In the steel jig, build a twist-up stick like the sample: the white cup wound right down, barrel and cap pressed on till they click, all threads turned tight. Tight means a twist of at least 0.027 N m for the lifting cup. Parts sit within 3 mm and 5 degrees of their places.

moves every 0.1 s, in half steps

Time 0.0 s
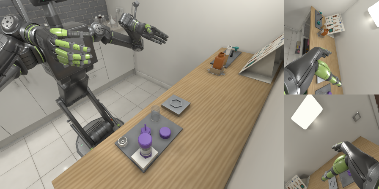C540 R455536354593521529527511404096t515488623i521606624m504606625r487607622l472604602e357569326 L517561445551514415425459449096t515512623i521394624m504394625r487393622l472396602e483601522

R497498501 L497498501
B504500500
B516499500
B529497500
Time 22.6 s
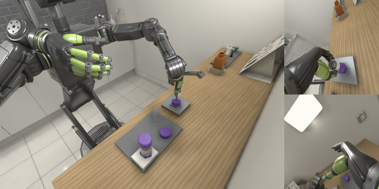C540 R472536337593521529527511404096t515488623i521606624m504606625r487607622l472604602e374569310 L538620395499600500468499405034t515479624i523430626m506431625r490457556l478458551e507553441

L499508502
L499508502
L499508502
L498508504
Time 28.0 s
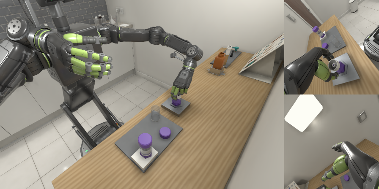C540 R472536338593521529527511404096t515488623i521606624m504606625r487607622l472604602e374568310 L539624394500600501552499585051t515487624i523420626m506421625r490460560l478460554e515571473

L496498503500408500500r500501503l501502503
L497496501500414500500r500500502l501502503e496470559
L498496499500420500500r500500502l501501503
L498498499500428500500r500500502
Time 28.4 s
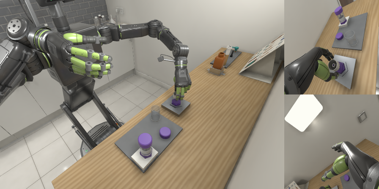C540 R472536338593521529527511404096t515488623i521606624m504606625r487607622l472604602e374568310 L539624395500600501492499600051t515486624i524420626m506420625r490460564l479462558e514565488

L497500501500432500500r500500502
L497496501501432498500r500500502l500499501e498468499
L499496502501432498500e499464488
L499496502500432500500
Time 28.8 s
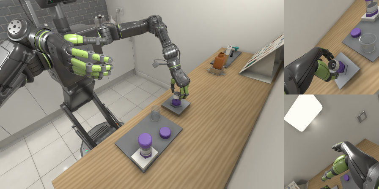C540 R472536338593522529527511404096t515488623i521606624m504606625r487607622l472604602e374569310 L539624395500600501444499583051t515486624i524420626m506420625r490460566l479461559e514559489

L498496499500422500500l500500501
L500500500501410498500
L500498500501404498500e505492435
L500496500501402498500
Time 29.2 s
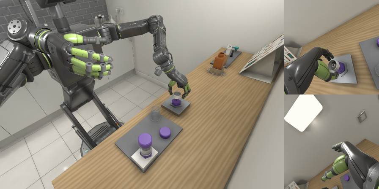C540 R472536338593522529527511404096t515488623i521606624m504606625r487607622l472604602e374569310 L539624395499600500405499531051t515486624i524420626m506420625r490460566l479461560e515557480

L500496500501400498500
L497498501501400498500e494506404
L496498503502400501500
L496498503502400501500
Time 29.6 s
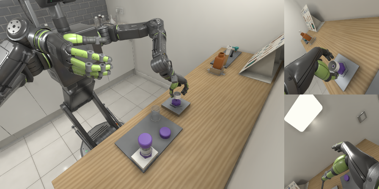C540 R472536338593521529527511404096t515488623i521606624m504606625r487607622l472604602e374569310 L539624395500600499410500457051t515486624i524420626m506420625r490460566l479461560e514558461

L495500502502398501500e480518415
L495500502502400501500e473502413
L496498503503412499500e470492423
L496496503501428498500e474492439
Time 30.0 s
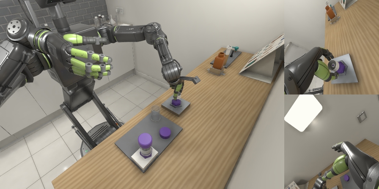C540 R472536337593522529527511404096t515488623i521606624m504606625r487607622l472604602e374569310 L539624395500600500459500409051t515486624i524420626m506420625r490460566l479461560e509559444

L498496504500454500500
L500496504500482500500
Le497498489
hold
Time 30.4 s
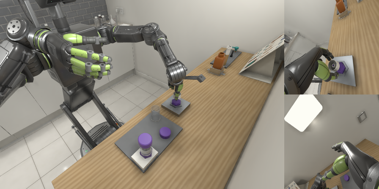C540 R472536338593521529527511404096t515488623i521606624m504606625r487607622l472604602e374569310 L539624395500600500472500404051t515486624i524420626m506420625r490460566l479461560e507558439

hold
L499498502
L499498502
Lt500495500i500505500m500505500
hold
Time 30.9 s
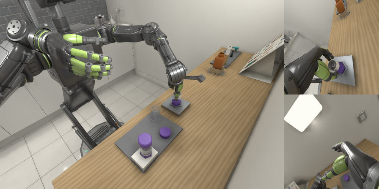C540 R472536337593521529527511404096t515488623i521606624m504606625r487607622l472604602e374569310 L539624395500600500472500404046t515484624i524422626m506423625r490460566l479461560e507558439

Lt500495500i500505500m500505500
L498500504500504500500t500496500i500506500m500505500
L498500504500510500500t500496500i500506500m500505500
L500498504500526500500t499496500i500506500m500505500
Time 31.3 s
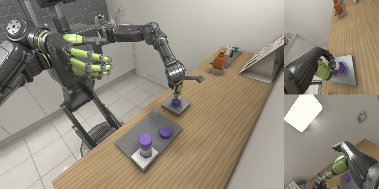C540 R472536337593521529527511404096t515488623i521606624m504606625r487607622l472604602e374569310 L539624395500600500466500406037t516480624i524429626m506428625r490460566l479461560e507558440

L500498504497548501500t499500500i500501500m501500500
L501500503497574501500t500495499i500502499m500501499r500500499l500500499
L501500503500594500500t501490498i500504499m500503499r500500497l501500497e517468559
L502502501500602500500t501488498i499506499m500505499
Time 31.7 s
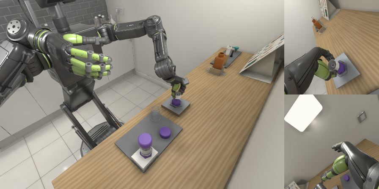C540 R472536338593521529527511404096t515488623i521606624m504606625r487607622l472604602e374569310 L539624395500600500419500442035t515479624i524429625m506429625r490460564l479461558e510552450

L502502501499602502500m500505499r500500497l501499497
L499502502499604502500t501488498i499507499m500506499r500500497l501500497e514486584
L499502502499604502500r500500497l500500498
L500502500499602502500r500500497l500500498e507500585
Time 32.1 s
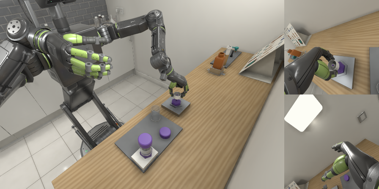C540 R472536338593521529527511404096t515488623i521606624m504606625r487607622l472604602e374569310 L539625394500600501401499517034t515480624i524430626m507430625r490460560l479461555e514549468

L500502500499600502500r500499497l500500498
L499502502497592501500
L499502502497582501500t502488498r500499498l500499498e498508551
L497502501499574502500
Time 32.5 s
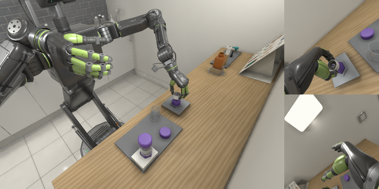C540 R472536338593522529527511404096t515488623i521606624m504606625r487607622l472604602e374569310 L539625394500600501434500575034t516480624i524430626m507430625r490459558l479460552e514550483

L500500500499566502500
L500502500499560502500t501487498r500499499l500499499
L497500501500560500500e505538507
L497500501500562500500e506562510
